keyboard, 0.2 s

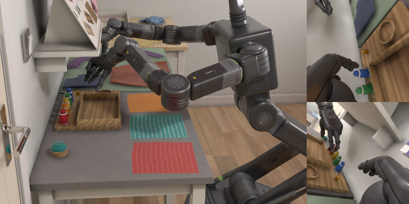R -255 569 1927, -22 82 -53, -32 -57 -75, 96, tips 15 -12 123, 21 106 124, 4 106 125, -13 107 122, -28 104 102. L -236 589 1637, -53 81 -25, 44 0 -90, 96, tips 15 11 123, 23 -102 125, 6 -105 125, -10 -41 66, -21 -40 59. Base. Camera 1478, 0 38 93, 100 0 0

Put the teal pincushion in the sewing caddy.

L> d6 f2 s41 q4 l1 thumb 0 -1 1 index 0 2 1 middle 0 1 0
